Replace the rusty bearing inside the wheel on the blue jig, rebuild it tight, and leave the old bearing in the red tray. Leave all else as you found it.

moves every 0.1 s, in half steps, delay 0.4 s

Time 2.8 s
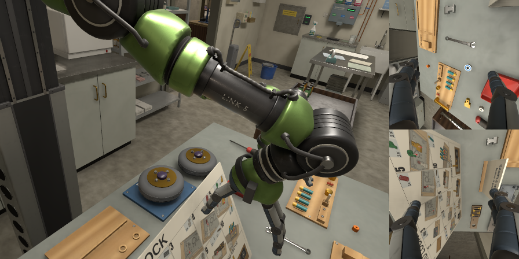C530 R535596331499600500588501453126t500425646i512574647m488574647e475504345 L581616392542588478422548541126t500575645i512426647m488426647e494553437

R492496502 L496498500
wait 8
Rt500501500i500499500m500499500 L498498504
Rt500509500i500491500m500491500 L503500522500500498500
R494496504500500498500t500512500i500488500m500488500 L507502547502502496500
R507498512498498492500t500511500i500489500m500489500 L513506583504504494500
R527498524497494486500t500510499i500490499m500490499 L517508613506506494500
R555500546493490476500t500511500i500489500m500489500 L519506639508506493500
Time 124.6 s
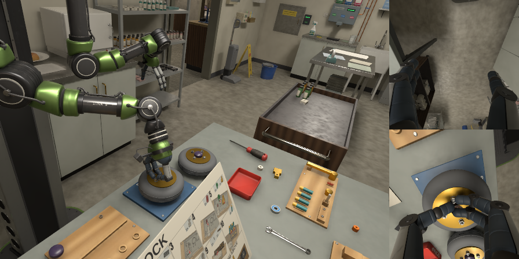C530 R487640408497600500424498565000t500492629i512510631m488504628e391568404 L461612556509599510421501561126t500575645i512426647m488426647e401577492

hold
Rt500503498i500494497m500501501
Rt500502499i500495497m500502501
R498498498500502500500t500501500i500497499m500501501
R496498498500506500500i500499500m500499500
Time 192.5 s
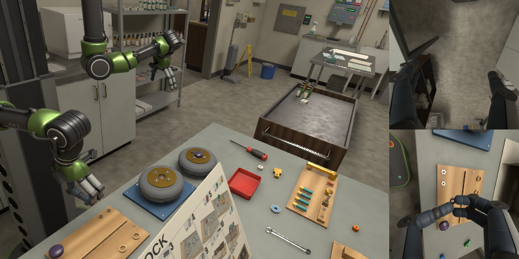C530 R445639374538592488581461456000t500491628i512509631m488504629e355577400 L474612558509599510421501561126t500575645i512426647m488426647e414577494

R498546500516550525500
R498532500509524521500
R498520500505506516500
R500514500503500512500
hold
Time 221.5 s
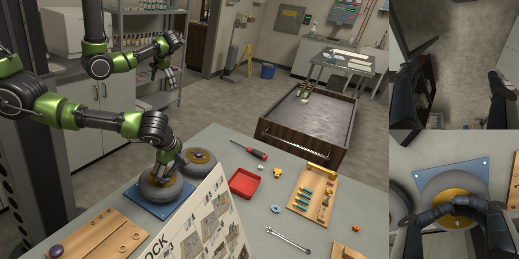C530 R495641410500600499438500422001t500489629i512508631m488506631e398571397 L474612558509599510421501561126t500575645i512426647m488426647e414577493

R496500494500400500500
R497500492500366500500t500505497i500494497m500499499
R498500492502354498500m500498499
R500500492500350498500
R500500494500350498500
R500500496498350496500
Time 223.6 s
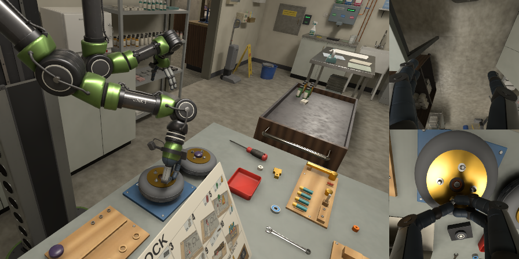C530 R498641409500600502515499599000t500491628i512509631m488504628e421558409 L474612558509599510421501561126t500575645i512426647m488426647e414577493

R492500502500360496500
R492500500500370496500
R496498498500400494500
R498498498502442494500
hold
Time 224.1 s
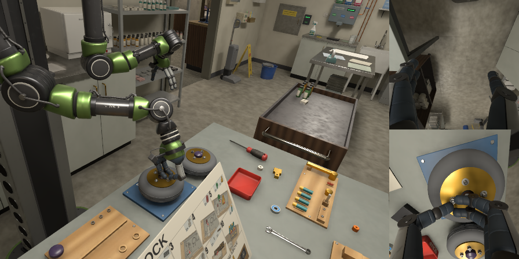C530 R496641410498600500419498558000t500491628i512509631m488504628e401570405 L474612558509599510421501561126t500575645i512426647m488426647e414577493

hold
hold
Rt500504499
R496498500500504500500t500502499i500496498
R498498500500512500500t500499500i500501500
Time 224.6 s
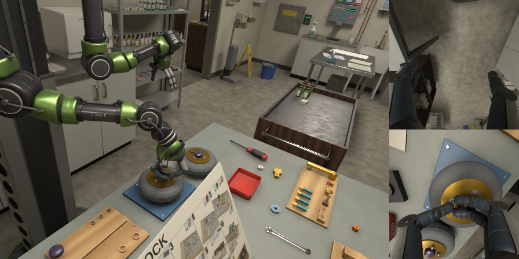C530 R496641410500600499400500508000t500491628i512509631m488504628e394573401 L474612558509599510421501561126t500575645i512426647m488426647e414577493

R498498500500546500500t500498500i500502500m500502500
R500496498500582500500t500497500i500503500m500503500
R502494498500614500500t500495500i500505500m500505500
R506492496500634500500t500492500i500507500m500510501
R508492497498644498500t500492501m500509502
R508494495498648498500t500496501m500507502
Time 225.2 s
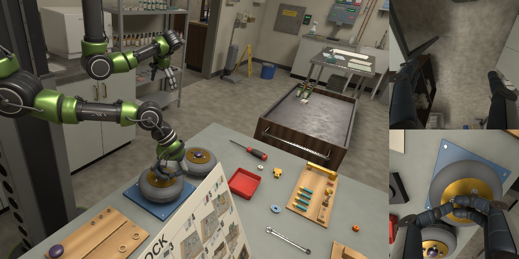C530 R496641410500600500401500516000t500490628i512509631m488504628e394573402 L474612558509599510421501561126t500575645i512426647m488426647e414577493

R504496492498648498500i500502499m500504501
R500496492500648498500
R498496492500648498500
R497496490502648498500
R495496490504648498500
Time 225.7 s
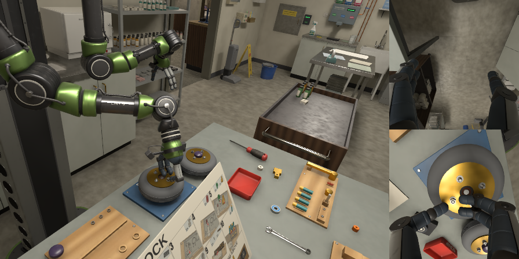C530 R497640410499600501456499590017t500481629i512517631m488514630e407567407 L474612558509599510421501561126t500575645i512426647m488426647e414577493

R493496490504648498500
R491496491504646498500
R488496493506646498500
R488498495506648500500
R488498497506648502500
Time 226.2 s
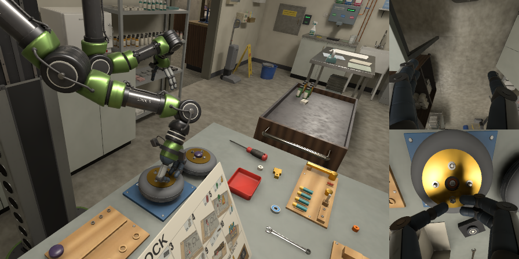C530 R498640408503600501559498581018t500482629i512517630m488516630e427553408 L474612558509599510421501561126t500575645i512426647m488426647e414577493

R490498497506648504500
R488498499506648504500
R490496501506648504500
R490498505506648504500
R490498507504646502500
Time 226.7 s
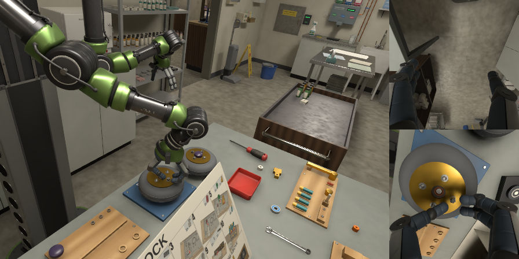C530 R497640407505600500599496485018t500482629i512517630m488516630e431550401 L474612558509599510421501561126t500575645i512426647m488426647e414577493

R492500507502646502500
R494504508502648500500
R496506508502648500500
R498506508502618498500
R498502504502570498500
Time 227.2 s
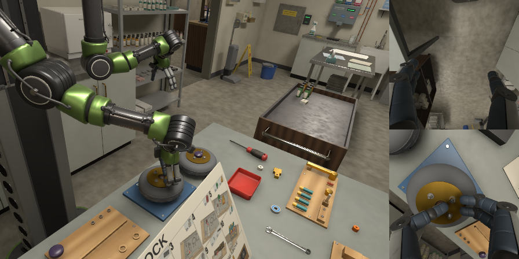C530 R495640408501600499532499405018t500482629i512517630m488516630e416562395 L474612558509599510421501561126t500575645i512426647m488426647e414577493

hold
R498500500
hold
hold
Rt500505500i500495500m500495500
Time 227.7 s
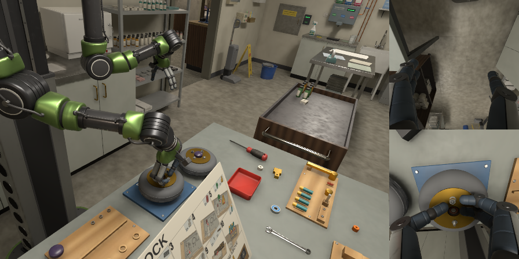C530 R495641409500600500443500418018t500482629i512517630m488516630e399571397 L474612558509599510421501561126t500575645i512426647m488426647e414577493

hold
Rt500505500
Rt500505500i500495500m500495500
Rt500505500i500495500m500495500
Rt500505500i500495500m500495500
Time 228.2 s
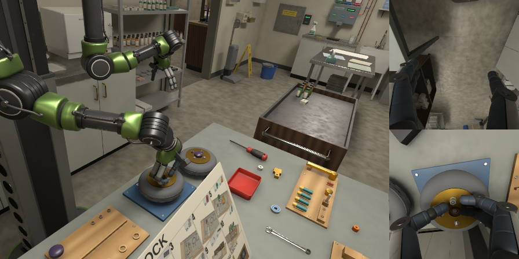C530 R495641409500600500440500420016t500483629i512517630m488516630e399571397 L474612558509599510421501561126t500575645i512426647m488426647e414577493

Rt500499500i500495500m500495500
Rt500501499i500499500m500500499
Rt500503498i500498498m500500499
Rt500505497m500500499
R498500498500488500500t500504498
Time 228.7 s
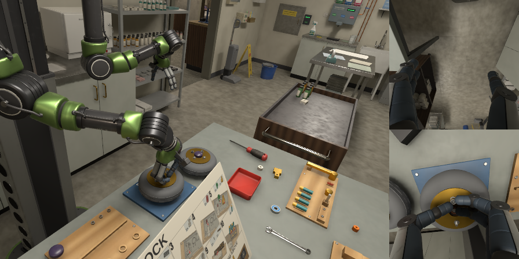C530 R495641410500600500440500420002t500490630i512510631m488508630e399571397 L474612558509599510421501561126t500575645i512426647m488426647e414577493

R496500496500446500500i500497498m500499499
R496500494498400500500i500496498m500498499
R498500492500368498500t500504498
R500500492500356498500i500495498
R500500492500352498500t500505498m500499500
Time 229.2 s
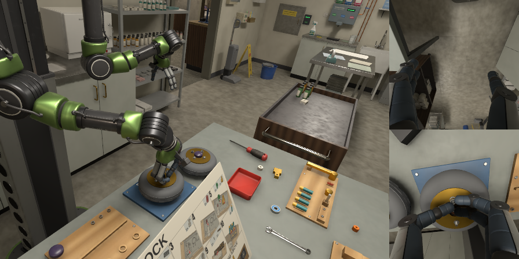C530 R495641409500600500442500419000t500491628i512510631m488507629e399571397 L474612558509599510421501561126t500575645i512426647m488426647e414577493

R500500494498350498500
R500500494498350496500i500494497m500499500
R502500496496352496500
R502500496494352498500
R502500498492352500500
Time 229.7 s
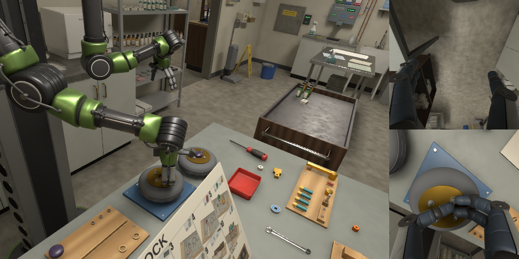C530 R495641408502600499525499403000t500492628i512510631m488505629e415563395 L474612558509599510421501561126t500575645i512426647m488426647e414577493

R502498500492350500500
R502498502492350502500
R502500504492350502500
R502500504492350503500
R500500506492350503500
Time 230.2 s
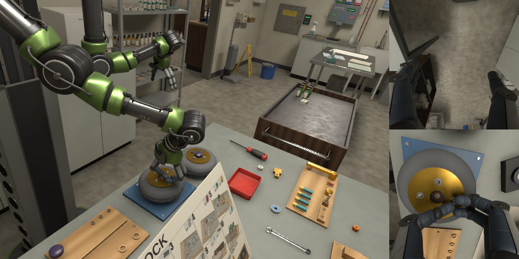C530 R497641407506600501597495478000t500492628i512510631m488504629e431550400 L474612558509599510421501561126t500575645i512426647m488426647e414577493

R500500506492350503500
R498500506494350502500
R496500506496350502500
R494500506496350500500
R492500505498350498500
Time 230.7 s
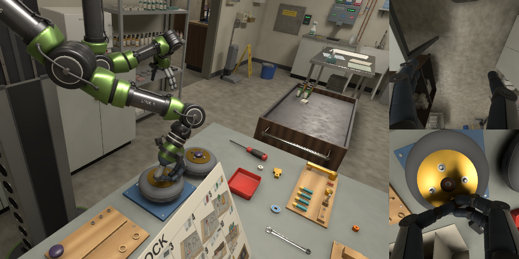C530 R498641408502600502563497577000t500492628i512510631m488504629e428552408 L474612558509599510421501561126t500575645i512426647m488426647e414577493

R490500503498350498500
R490500501500352496500
R490500501500362496500
R492500500500372496500
R494500500500402494500
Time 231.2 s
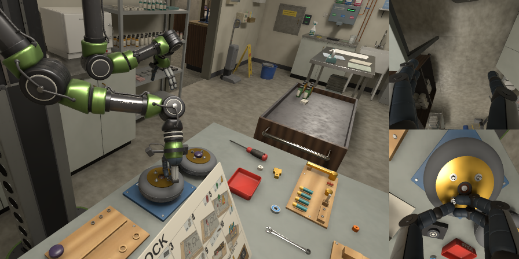C530 R498641410498600501460499592000t500492629i512510631m488504629e409566407 L474612558509599510421501561126t500575645i512426647m488426647e414577493

R496500498500442494500
hold
R498500500
hold
hold
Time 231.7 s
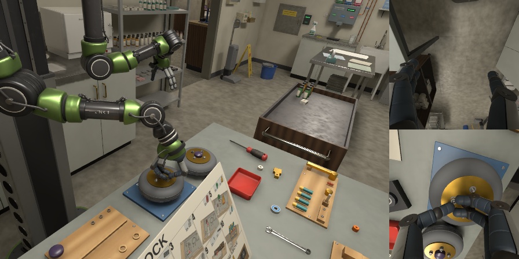C530 R496641410498600499402499518000t500492628i512510631m488504629e395572402 L474612558509599510421501561126t500575645i512426647m488426647e414577493

R498498500502504500500t500503499i500495498
R498498498502514500500t500501500i500498500
R498498498500548502500t500499500i500501500m500501500
R500496498500584502500t500497500i500503500m500503500
R502494498500614500500t500496500i500504500m500504500
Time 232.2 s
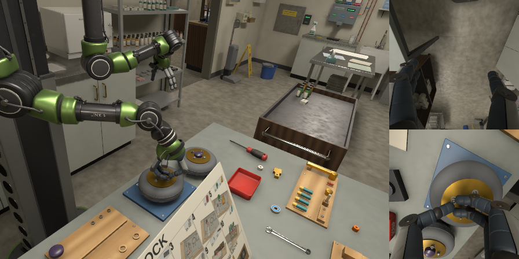C530 R496641410500600499400500508000t500492629i512510631m488504629e393573401 L474612558509599510421501561126t500575645i512426647m488426647e414577493

R506494496500632498500t500495500i500505500m500506500
R506494496498640498500t500491500i500505499m500509501
R506494494498644498500t500493501m500509502
R504496494498644498500i500502500
R502496492500644498500
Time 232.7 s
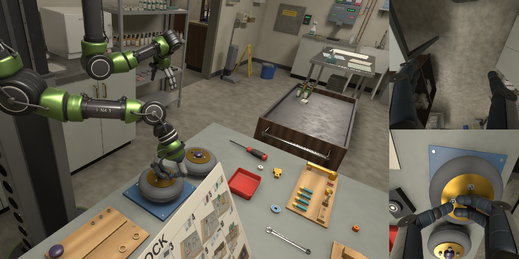C530 R496640410498600500411499546002t500490629i512512631m488506629e397572403 L474612558509599510421501561126t500575645i512426647m488426647e414577493

R500496492500642498500
R497496490502642498500
R495496490502642498500
R493496492504644496500
R493496492504644498500
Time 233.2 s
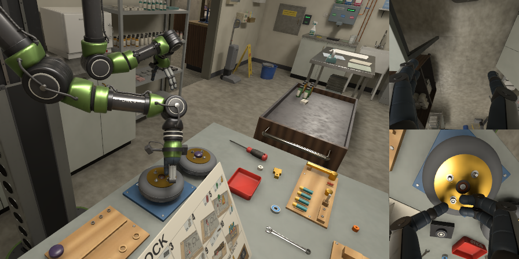C530 R498640409501600501496499600017t500482630i512517631m488516630e415562409 L474612558509599510421501561126t500575645i512426647m488426647e414577493

R490496493506644498500
R490496495506642500500
R488498495506642500500
R488498497506642502500
R488500499506644504500
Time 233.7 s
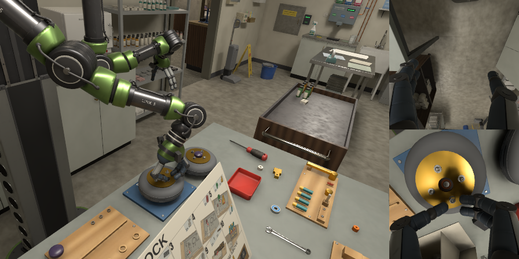C530 R497640408504600501585496553018t500482630i512517631m488516630e431550406 L474612558509599510421501561126t500575645i512426647m488426647e414577493

R490502503506644504500
R490506503506642504500
R490504503506608504500
R492502503504564502500
hold
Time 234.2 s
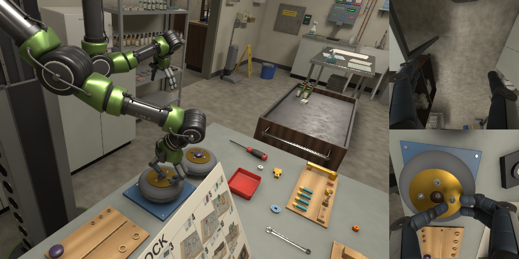C530 R496640407504600499588496452018t500482630i512517631m488516630e428553398 L474612558509599510421501561126t500575645i512426647m488426647e414577493

hold
hold
hold
hold
R496498498t500502500i500498500m500499500
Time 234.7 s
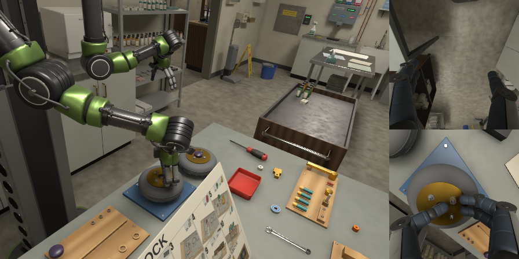C530 R495641408501600500536500407018t500482630i512517631m488516630e417561395 L474612558509599510421501561126t500575645i512426647m488426647e414577493

Rt500505500i500495500m500495500
Rt500505500i500495500
Rt500505500i500495500m500495500
Rt500505500i500495500m500495500
Rt500505500i500495500m500495500
Rt500505500i500495500m500495500
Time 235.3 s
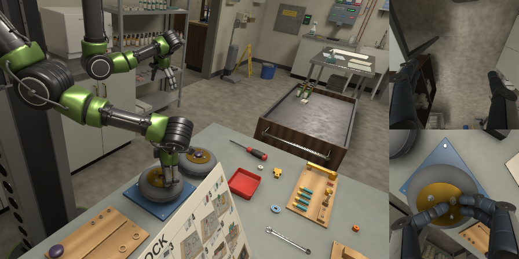C530 R495641408501600500536500407015t500483630i512515631m488515630e417562395 L474612558509599510421501561126t500575645i512426647m488426647e414577493

Rt500500499i500499500m500495500
Rt500502498i500498498m500500499
Rt500503497i500496497m500500498
R498500500500498500500i500497498m500500499
R498498498500466498500t500503499
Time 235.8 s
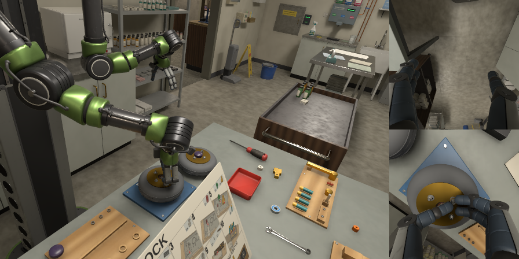C530 R495641408501600500536500407001t500490630i512509632m488508631e417562395 L474612558509599510421501561126t500575645i512426647m488426647e414577493

R500498496498420496500t500504499i500496498m500499500
R502498494496380496500t500504498
R502498496496362496500t500504498i500495497m500498499
R502498498496356498500t500505497i500494497
R502498498494356498500
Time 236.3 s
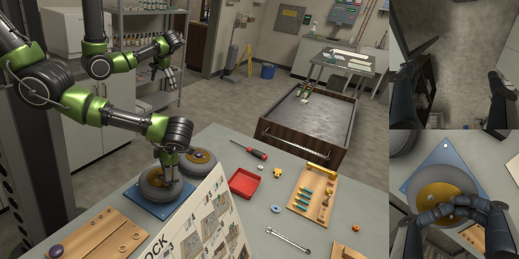C530 R495641408501600500540500408000t500491628i512509631m488506629e418561395 L474612558509599510421501561126t500575645i512426647m488426647e414577493

R502498500494356500500
R502498502492356502500
R502498504494356502500
R502498506494356504500
R500498506494356504500
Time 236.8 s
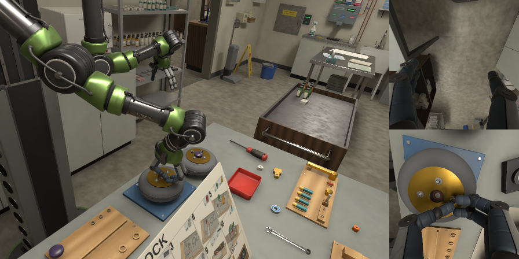C530 R496641407505600501598495480000t500492628i512510631m488504629e431550400 L474612558509599510421501561126t500575645i512426647m488426647e414577493

R500498506494354504500
R498498506496354502500
R496498506496356502500
R494498506498356502500
R492498505498356500500
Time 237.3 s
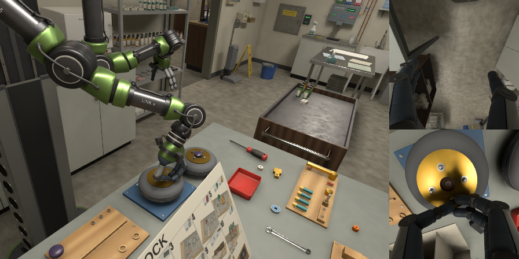C530 R498640408502600501565497576000t500492628i512510631m488504629e428552408 L474612558509599510421501561126t500575645i512426647m488426647e414577493

R492498503500354498500i500493496
R490498503500356498500
R490498501500362496500
R490498501502370496500
R494498500502390496500
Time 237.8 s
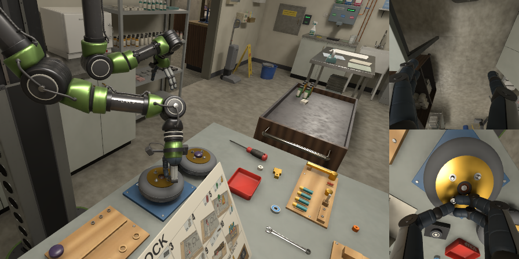C530 R498640410498600500465499594000t500492628i512510631m488504629e410565408 L474612558509599510421501561126t500575645i512426647m488426647e414577493

R496498498502430496500
hold
R498498500502490498500
hold
Rt500503499i500494496m500501500
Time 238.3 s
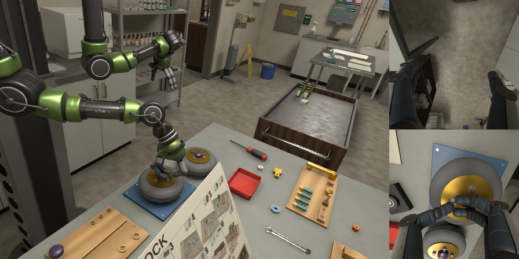C530 R496640410499600499402499522000t500492628i512510631m488504629e395572402 L474612558509599510421501561126t500575645i512426647m488426647e414577493

Rt500501500i500495498m500501501
R496498498502504500500i500498499
R496498498502510500500t500500499i500501500m500500499
R498496498500540500500t500498500i500502500m500501500
R500496500500576500500t500497500i500504500m500503500
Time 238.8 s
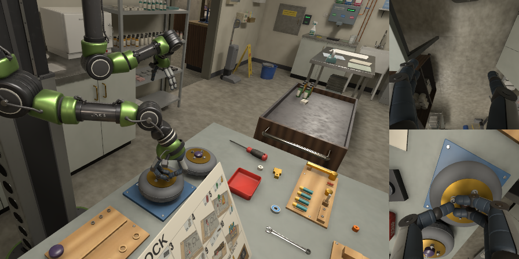C530 R496640410500600499400500507000t500492629i512510631m488504629e393573401 L474612558509599510421501561126t500575645i512426647m488426647e414577493

R504496500500608500500t500495500i500505500m500505500
R506496498500628500500t500491500i500507500m500510501
R506494496498638498500i500505499m500509501
R506496494498642498500t500496501
R504496494498642498500m500504501
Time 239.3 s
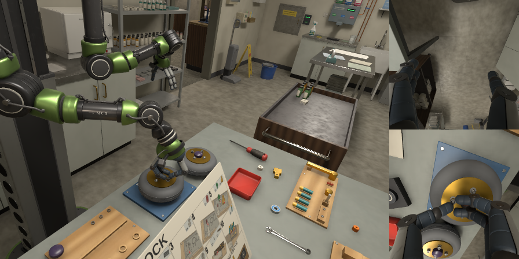C530 R496640410499600500404499526001t500490629i512511631m488506629e395572402 L474612558509599510421501561126t500575645i512426647m488426647e414577493

R502498492500642498500
R498500492500642498500
R497502490502642498500
R497502492500616500500
R496500494500572500500
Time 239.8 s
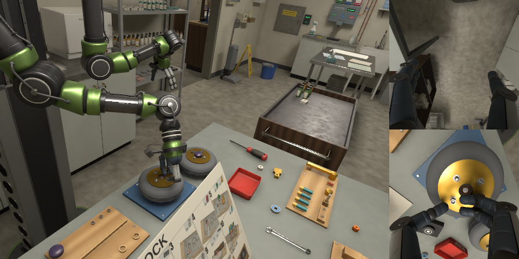C530 R497640410500600501469499595017t500482629i512517630m488516630e409566407 L474612558509599510421501561126t500575645i512426647m488426647e414577493

hold
hold
R496496500i500499500
hold
hold
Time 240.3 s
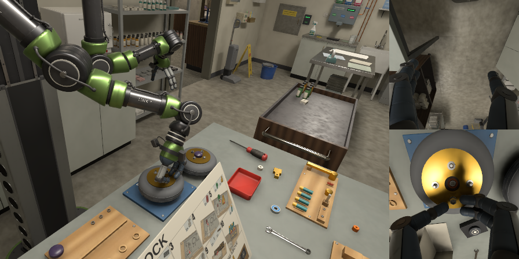C530 R498640408502600500556499583018t500482630i512517630m488517630e427553409 L474612558509599510421501561126t500575645i512426647m488426647e414577493

Rt500504500i500496500m500496500
Rt500505500i500495500
Rt500505500m500495500
Rt500505500i500495500m500495500
Rt500505500i500495500m500495500
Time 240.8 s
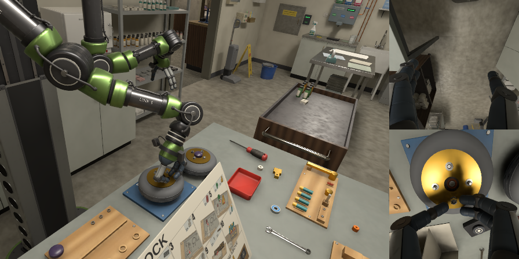C530 R497640408502600500559499581017t500482630i512517630m488517630e427553408 L474612558509599510421501561126t500575645i512426647m488426647e414577493

Rt500505500i500495500m500495500
Rt500503500i500498500m500495500
Rt500499500i500500499m500495501
Rt500502499i500498499m500500499
Rt500504498i500496498m500500499
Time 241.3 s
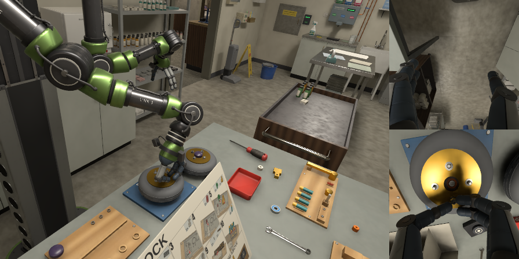C530 R497640408502600500559499581004t500489630i512510631m488510630e427553408 L474612558509599510421501561126t500575645i512426647m488426647e414577493

R498498500500492500500
R498498502500458500500
R500500504500418500500t500504498i500495498m500499499
R498500506498388502500i500494497m500498499
R496498506498376502500
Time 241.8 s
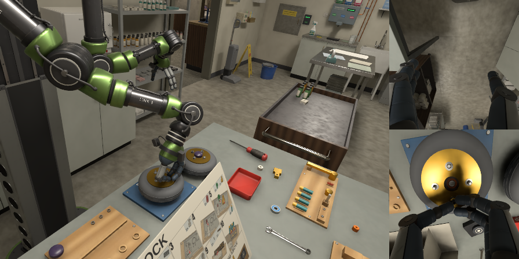C530 R497640408502600500559499581000t500492629i512510631m488506630e427553408 L474612558509599510421501561126t500575645i512426647m488426647e414577493

R494498506498372502500
R494498504498372500500
R492498503498372498500
R492498502500372498500
R490498501500372498500
